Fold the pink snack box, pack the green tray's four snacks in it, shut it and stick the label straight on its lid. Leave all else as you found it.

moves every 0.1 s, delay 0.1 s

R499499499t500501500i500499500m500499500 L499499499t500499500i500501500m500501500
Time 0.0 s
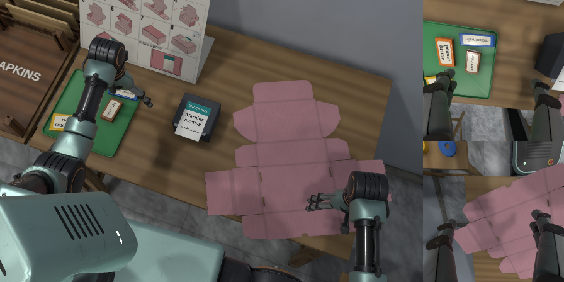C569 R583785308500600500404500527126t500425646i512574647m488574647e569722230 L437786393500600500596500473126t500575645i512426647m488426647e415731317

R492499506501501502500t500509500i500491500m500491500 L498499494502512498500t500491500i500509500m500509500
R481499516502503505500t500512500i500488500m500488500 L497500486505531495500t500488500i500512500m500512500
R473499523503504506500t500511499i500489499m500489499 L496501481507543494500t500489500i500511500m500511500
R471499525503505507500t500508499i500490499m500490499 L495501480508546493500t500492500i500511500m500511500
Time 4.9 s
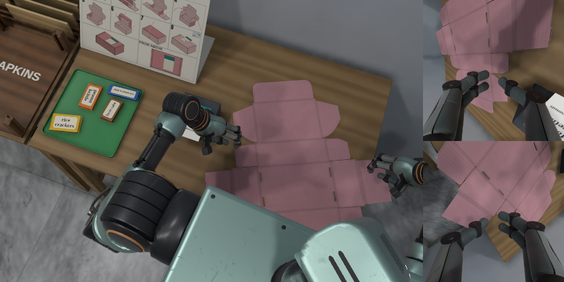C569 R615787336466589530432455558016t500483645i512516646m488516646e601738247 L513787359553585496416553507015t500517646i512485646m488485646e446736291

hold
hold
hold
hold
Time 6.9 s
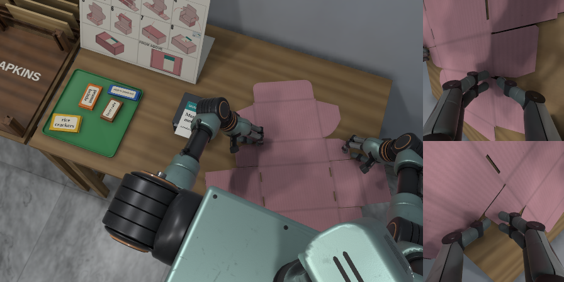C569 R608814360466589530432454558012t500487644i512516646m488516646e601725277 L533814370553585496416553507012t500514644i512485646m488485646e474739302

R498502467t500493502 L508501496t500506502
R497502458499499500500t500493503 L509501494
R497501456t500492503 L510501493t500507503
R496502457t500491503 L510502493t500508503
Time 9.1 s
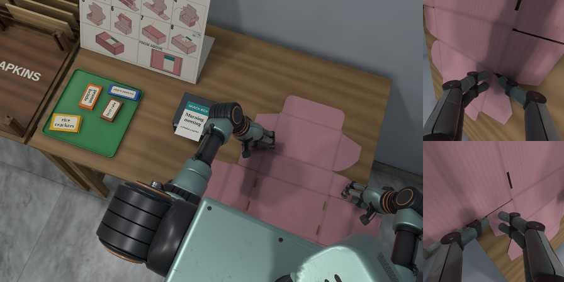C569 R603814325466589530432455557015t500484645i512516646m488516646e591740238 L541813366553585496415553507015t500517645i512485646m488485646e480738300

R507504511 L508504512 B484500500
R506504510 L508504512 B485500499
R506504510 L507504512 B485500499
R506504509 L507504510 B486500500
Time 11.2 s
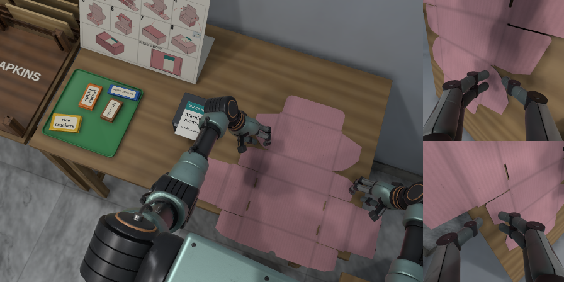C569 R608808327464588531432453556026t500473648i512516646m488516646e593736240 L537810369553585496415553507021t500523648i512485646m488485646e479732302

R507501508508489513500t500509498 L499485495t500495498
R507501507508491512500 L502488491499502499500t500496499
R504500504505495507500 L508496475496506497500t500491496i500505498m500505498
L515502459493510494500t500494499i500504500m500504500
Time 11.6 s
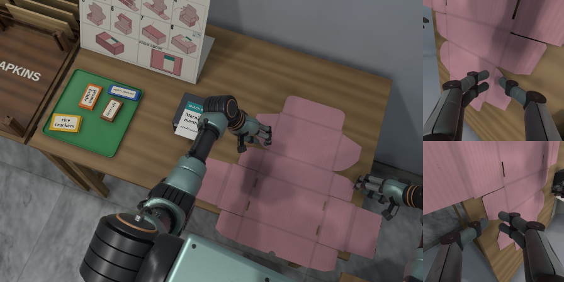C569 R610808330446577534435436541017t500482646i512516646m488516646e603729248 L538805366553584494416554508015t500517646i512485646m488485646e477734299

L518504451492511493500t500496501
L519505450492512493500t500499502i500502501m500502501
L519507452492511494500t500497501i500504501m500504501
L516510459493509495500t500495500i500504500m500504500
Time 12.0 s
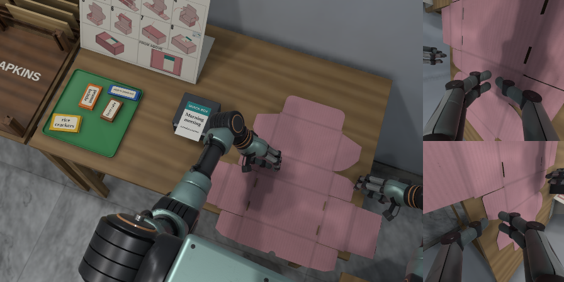C569 R610808330445577534435436540016t500483645i512516646m488516646e604728249 L546807343559577474424563515004t500511646i512489647m488489647e480736290

L511517466t500495500i500505500m500505500
L506520476498502498500t500498499i500502499m500502499
L501518487t500490495i500509497m500509497
L499516495t500480488i500516492m500516492
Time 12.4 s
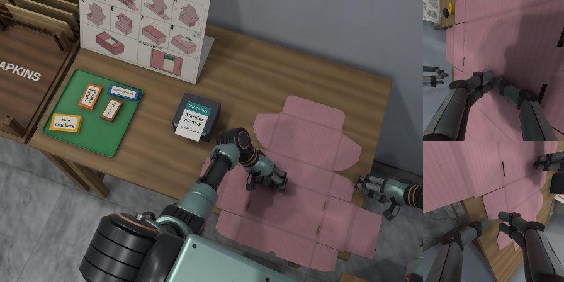C569 R610808330445577534435436540016t500483645i512516646m488516646e604728249 L549815332560573468427566516000t500504644i512494646m488494646e482737287

L499517499t500473482i500523487m500523487
L499519499t500479485i500521488m500521488
L499518499500500502500t500484490i500516492m500519492
Lt500489493i500513494m500516494
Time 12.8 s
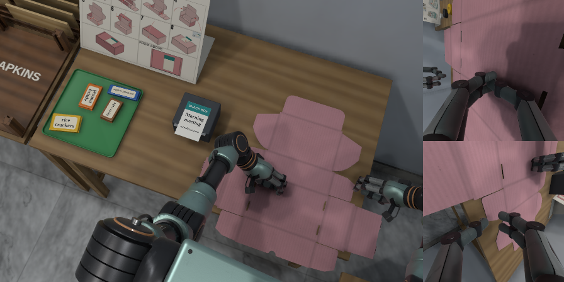C569 R610808329446577534434436540016t500483645i512516646m488516646e604728250 L549816332562572468429568517000t500496640i512497644m488494644e483736290

L499517499t500493496i500510496m500514496
L499517499t500497498i500508497m500511497
Lt500500501i500505498m500509499
Lt500504502i500502500m500506500
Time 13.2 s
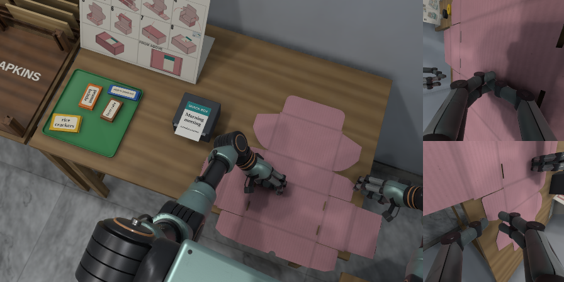C569 R610808329446577534435436540016t500483645i512516646m488516646e604728250 L549817332562572468429568517000t500497641i512496645m488492644e482736290

R502502503 Lt500505502i500502500m500506500
R503503505 Lt500505503
hold
hold
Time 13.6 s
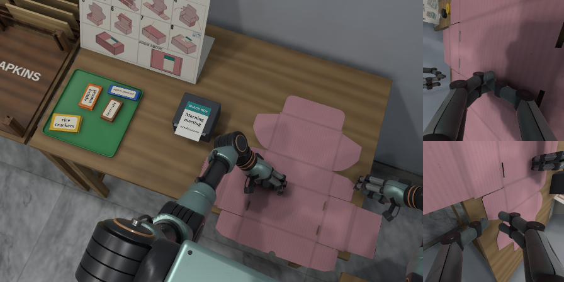C569 R610808330446577534434436540016t500483645i512516646m488516646e604727251 L549817332561572468429568517000t500496641i512494646m488491644e482736290

hold
R498509503
R496516505499500501500
R495516505
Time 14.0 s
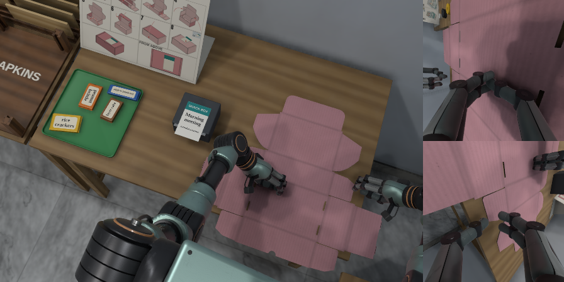C569 R609811330445576534435436540016t500483645i512516646m488516646e605725254 L549817332561572468429568517000t500496641i512494646m488491645e482736290

R497511505
R496507504
R495504504
R494503504t500498501
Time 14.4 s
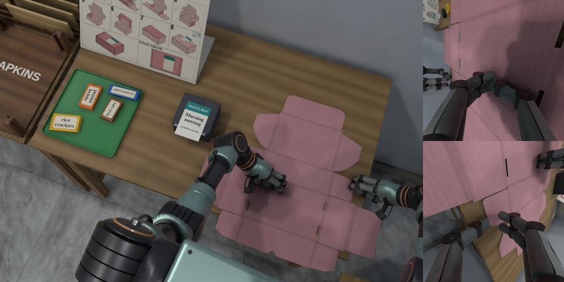C569 R607814331445577534435436540014t500485645i512516646m488516646e605723258 L549817332561572468429568517000t500496641i512494646m488491645e482736290

R494501504
R495497504t500497501
R495493504t500498501
R494487504
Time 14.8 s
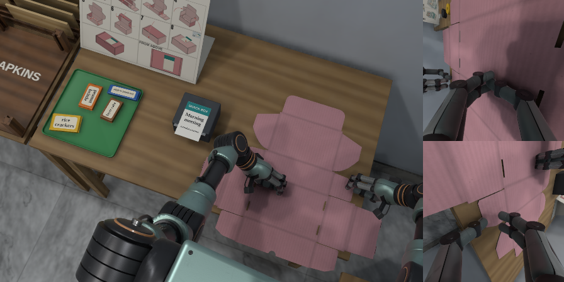C569 R606812332446577534435436540019t500480646i512516646m488516646e603725256 L549817332561572468429568517000t500496641i512494646m488491644e482736290

R492482504
R488479505t500505499
R483479507t500507498
R479483508t500509498
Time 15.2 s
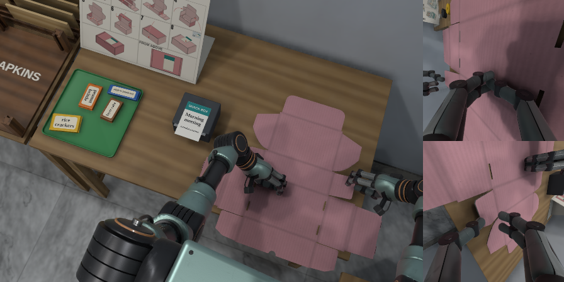C569 R603804333446577533434437540022t500477647i512516646m488516646e600730250 L549817332561572468429568517000t500496641i512494646m488491644e482736290

R476490510t500509498
R473499511t500507499
R474506511
R476510511t500495503
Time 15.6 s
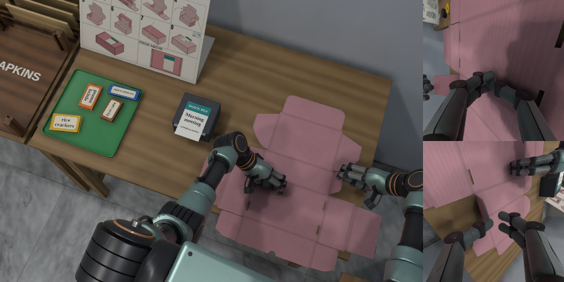C569 R594799336446577533434436540006t500493642i512516646m488516646e594732248 L549817332561572468429568517000t500496641i512494646m488491645e482736290

R478512510t500489505
R481514509t500485506
R483516508t500482507
R485517507t500482506
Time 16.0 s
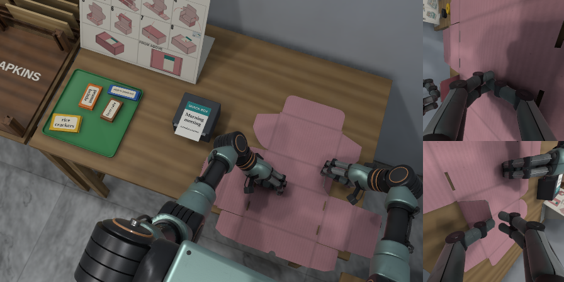C569 R585802339445577533435436540011t500488644i512516646m488516646e589732251 L549817332561572468429568517000t500496641i512494646m488491645e483736290

R485515508t500490502
R487518507t500494501
R491516505t500497500
R503501501t500501500
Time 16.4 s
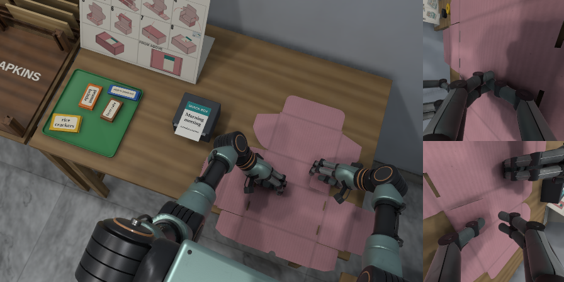C569 R578809341445577533435436540022t500477647i512516646m488516646e586730256 L549817332561572468429568517000t500496641i512494646m488491645e482736290

R516484497t500501500
R526480494t500502500
R530483492t500503499
R533491492t500504499
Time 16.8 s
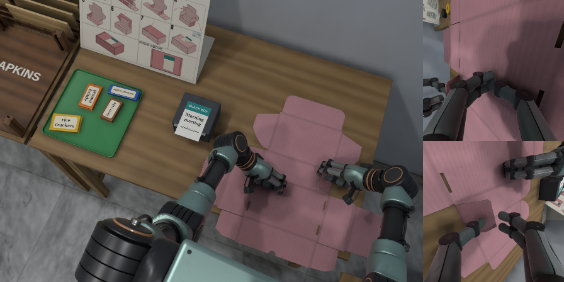C569 R587802338445577534435436540021t500479647i512516646m488516646e589732250 L549817332561572468429568517000t500496641i512494646m488491645e482736290

R533496489500499501500t500504499
R527493474500491501500
R516489459501485501500t500499499i500502500m500502500
R501490454501493502500
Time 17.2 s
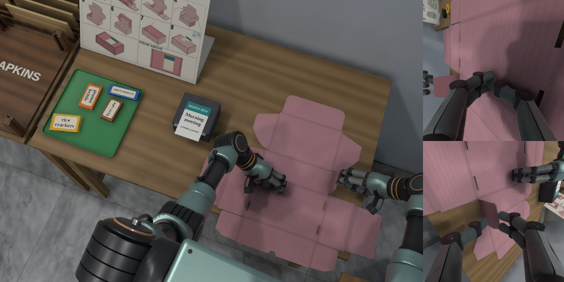C569 R597798327441576528431435532018t500482646i512516646m488516646e596734243 L549817332561572468429568517000t500496641i512494646m488491645e482736290

R488494455501506504500t500499500
R481496454502514505500t500498500i500503500m500503500
R477495450502517505500
R472496451503517506500
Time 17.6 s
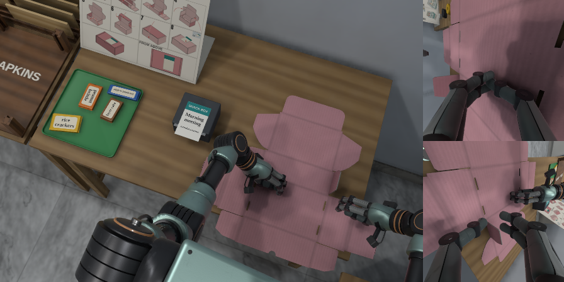C569 R591795309442573537438432539022t500480645i512519646m488519646e592739222 L549817332561572468429568517000t500496641i512494646m488491645e482736290

R465500455504515506500
R457506461504512507500t500496500i500504500m500504500
R452510469505508507500
R450512474505506507500
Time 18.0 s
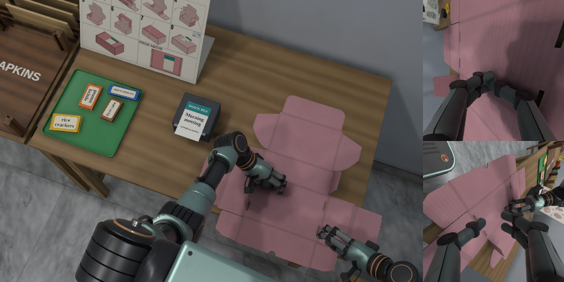C569 R574795290445566552452425545028t500477645i512522647m488522647e579737193 L549817332561572468429568517000t500496641i512494646m488491645e482736290

R448513476505505506500
R455522479505504505500
R468536484503503504500
R484535492501501503500
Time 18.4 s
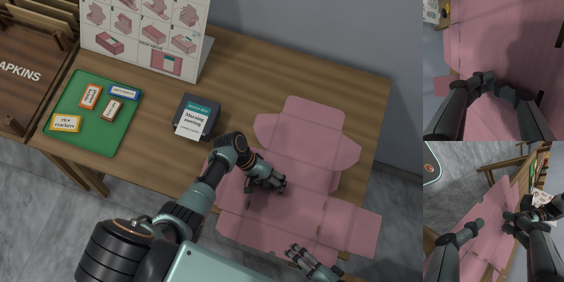C569 R552805279445557561462418542032t500475645i512524647m488524647e557732183 L549817332561572468429568517000t500496641i512494646m488491645e483736290

R495519498
hold
hold
R501501502
hold
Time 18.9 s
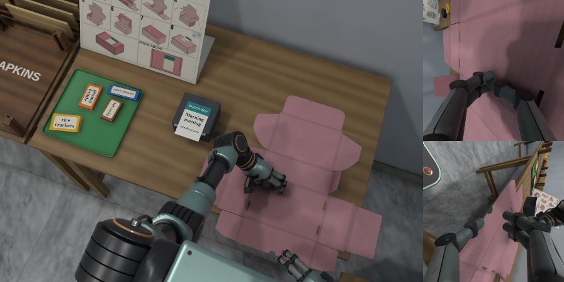C569 R551810278444556561463417542032t500475645i512524647m488524647e557732184 L549817332561572468429568517000t500496641i512494646m488491645e483736290

R502509503
R503522503500500500500
R505526507
R506518512
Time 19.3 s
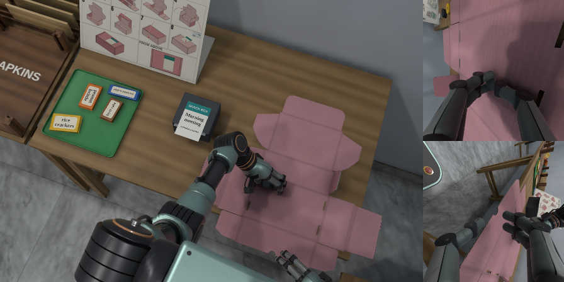C569 R551816279444556561463417541032t500475645i512524647m488524647e559734188 L549817332561572468429568517000t500496641i512494646m488491645e483736290

R507508517
R507503519
R506496517
R504489509
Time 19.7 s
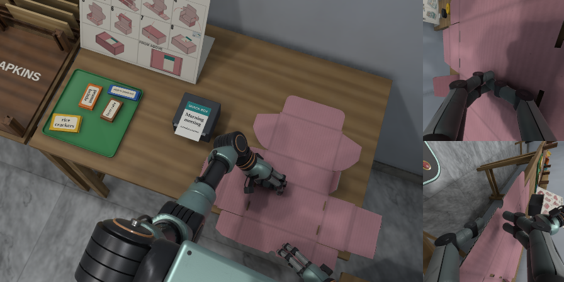C569 R553818285444556561462417541032t500475645i512524647m488524647e561736192 L549817332561572468429568517000t500496641i512494646m488491645e483736290

R502483504
R502481504
R503480506
R504480508
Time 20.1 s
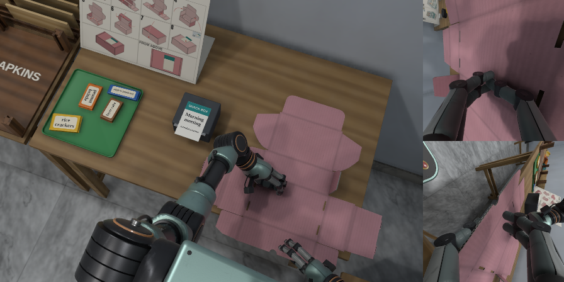C569 R554811286444556561462417541034t500473646i512524647m488524647e560735191 L549817332561572468429568517000t500496641i512494646m488491645e482736290

R505478513
R507477518t500504499
R509478524t500505499
R511482529t500507499
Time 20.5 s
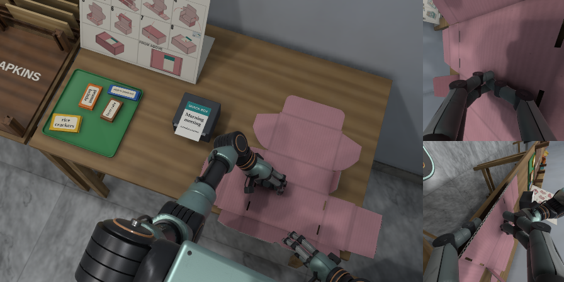C569 R555802291444556561463417542037t500470646i512524647m488524647e559735190 L549817333561572469429568517000t500496641i512494646m488491645e483736290

R512488532t500508499
R512494533t500509498
R511502531t500509498
R511507530t500508498
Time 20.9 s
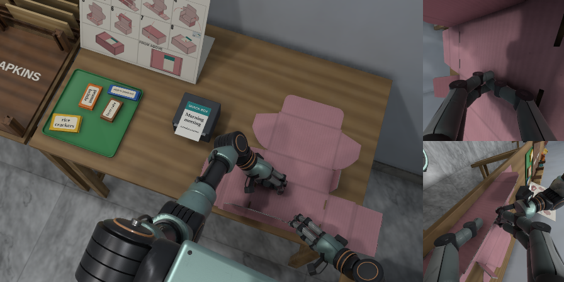C569 R559798302444556561463417542033t500474646i512524647m488524647e561738198 L549817333562572469429568517000t500496641i512493646m488491645e483736290

R510512526
R508515522
R506514516t500500501
R504509511t500498501
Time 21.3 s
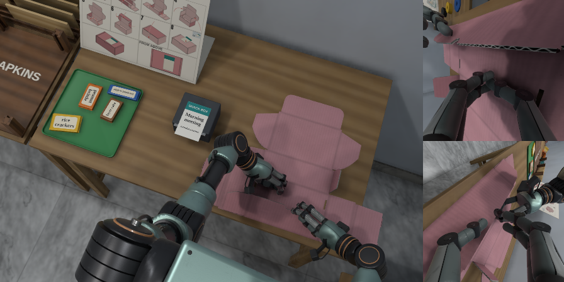C569 R562803310443556561463417542023t500484643i512524647m488524647e566740208 L549817333562573469429568517000t500496641i512493646m488491645e483736290

R502500504t500494502
R498489496t500491503
R494485484t500490503
R491488472t500491502
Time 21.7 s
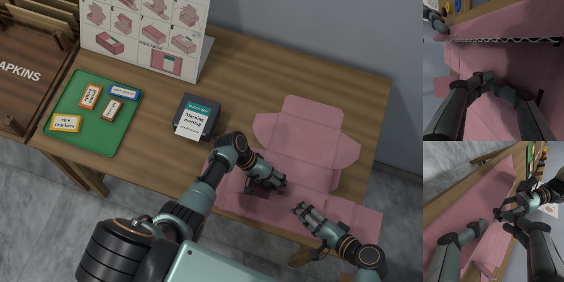C569 R562799308444556561463417542027t500479644i512524647m488524647e565740206 L549817333562572469429568517000t500496641i512493646m488491645e483736290

R492494463t500500501i500499500m500499500
R498500460t500508498i500495499m500495499
R505505458500496497500t500517495i500489497m500489497
R510509456499489491500t500525489i500481493m500481493
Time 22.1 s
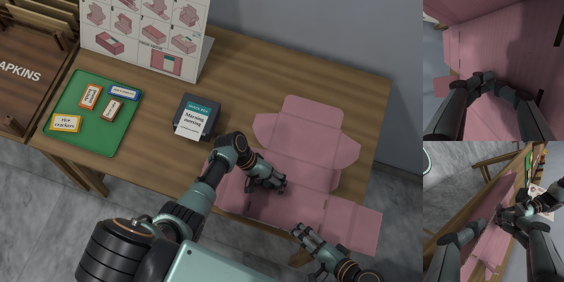C569 R559797292444556561462417541024t500480645i512521646m488521646e561736192 L549817333562572469429568517000t500496641i512493646m488491645e483736290

R519512462498484486500t500499502i500499501m500499501
R532514475498482484500t500495503i500503502m500503502
R541515486497481484500t500501501i500498501m500498501
R544516489497481485500t500497501i500502501m500502501
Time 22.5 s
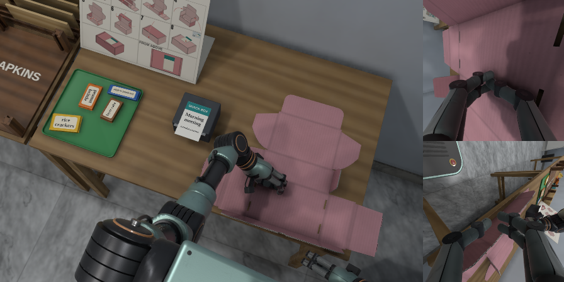C569 R570803276445571545434431529009t500488643i512514645m488514645e574734183 L549817333562572469429568517000t500496641i512493646m488491645e483736290

R540517496498484487500t500505499i500495499m500495499
R531520507498489490500t500497503i500501502m500501502
R519517513499494495500t500500502i500498501m500498501
R509509510i500498501m500498501
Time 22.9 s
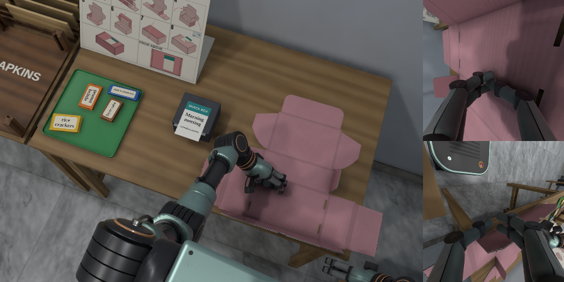C569 R583810276449579534421441518007t500489645i512513646m488513646e583736189 L549817333562572469429568517000t500496641i512493646m488491645e482736290

Rt500509496i500493497m500493497
Rt500500501i500498500m500498500
Rt500506498i500496499m500496499
Rt500496502i500502502m500502502
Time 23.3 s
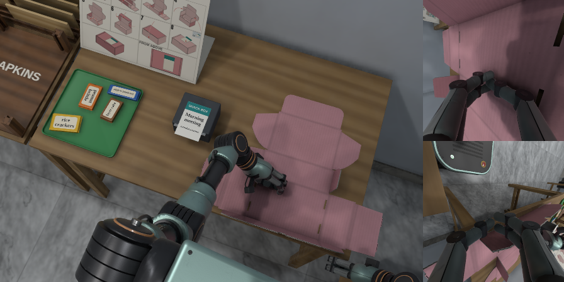C569 R584811276449579533421442518000t500492644i512508645m488508645e583736190 L549817333562572469429568517000t500496641i512493646m488491645e483736290

hold
hold
R500501503
R500501503499500500500
hold
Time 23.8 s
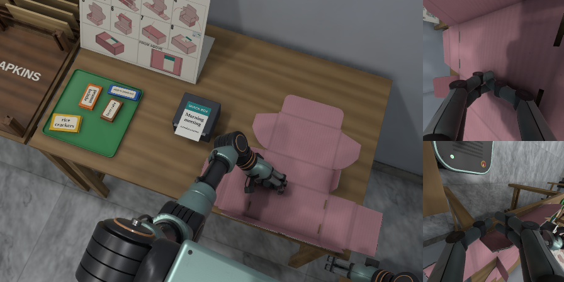C569 R584811277449579533421442518003t500490645i512510647m488510647e583736190 L549817333562572469429568517000t500496641i512493646m488491645e483736290

hold
R512497515500499500500
R521493528500498499500
R520490535500498499500
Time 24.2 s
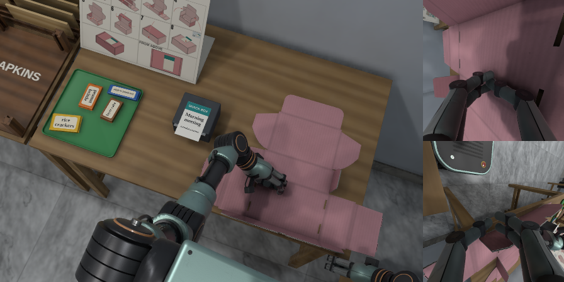C569 R586809280449579533420442517003t500490645i512510647m488510647e586738195 L549817333562572469429568517000t500496641i512493646m488491645e483736290

R513489537
R501490538498500502500
R491494538496500504500
R482499536494499505500
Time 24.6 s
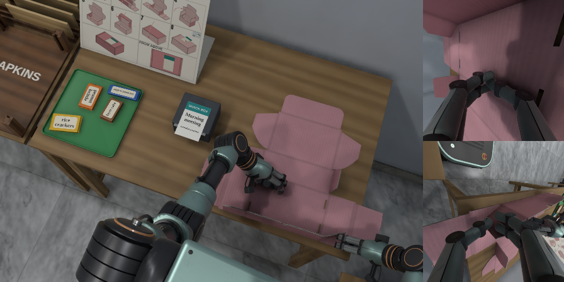C569 R590805294448579531421441517003t500490645i512510647m488509646e587740210 L549817333561573469429568517000t500496641i512493646m488491645e482736290

R475503531492499506500
R469506522491500506500m500502500
R465509513492500506500m500501500
R465511499
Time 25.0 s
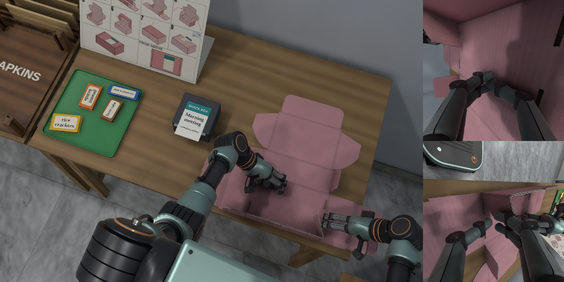C569 R580806304442578523425437522003t500490645i512508646m488510647e582741222 L549817333561572469429568517000t500496641i512493646m488491645e482736290

R470510492i500503500
R494503498i500503501
R521495509
R537492508502500498500
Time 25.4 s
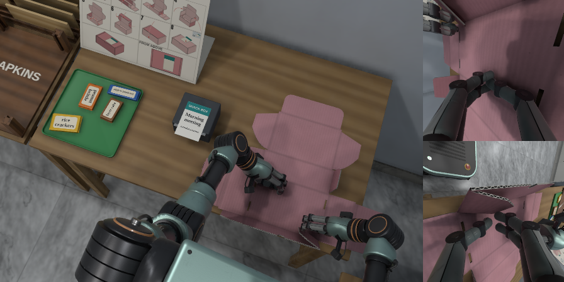C569 R569808303439577521427436524004t500490645i512510646m488510646e574741222 L549817333562572469429568517000t500496641i512493646m488491645e483736290

R539493499505500496500
R536494487507500494500i500499500
R532495480507501494500t500497500i500501499m500502500
R531492485503501498500
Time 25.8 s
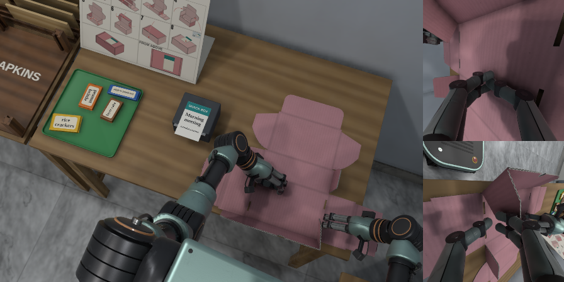C569 R584805302444579526423439520004t500490645i512511647m488510646e584741218 L549817333561572469429568517000t500496641i512493646m488491645e482736290

R532488495497500502500t500496500i500504500m500504500
R535488501495500503500t500497500
R538492502495500504500t500496500i500504500m500504500
R541498502496499504500t500496500i500504500m500504500
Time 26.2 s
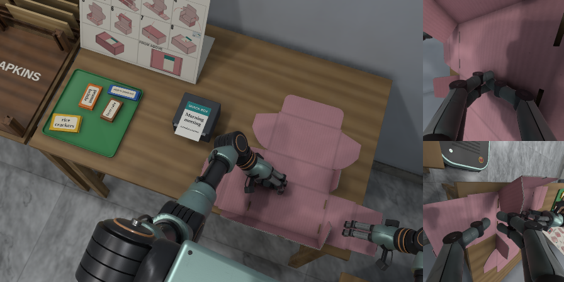C569 R599800297444579525424439521012t500485645i512514647m488514646e598738215 L549817333561572469429568517000t500496641i512493646m488491645e482736290

R546502504496500503500t500496500i500504500m500504500
R547506505497500502500t500496500i500504500m500504500
R544508505498500502500t500496500i500504500m500504500
R530516504498500502500t500496500i500504500m500504500
